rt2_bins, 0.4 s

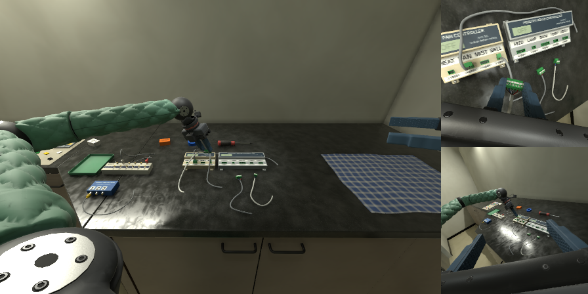R 630 -20 382, 5 98 -18, 100 -6 -2, 110. L 634 528 132, 32 -27 -91, 12 -94 32, 29. Camera 132 60 539, 68 53 -50, 61 -79 0

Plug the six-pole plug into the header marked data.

0 128 128 128 128 128 128 0 166 103 125 117 183 143 210
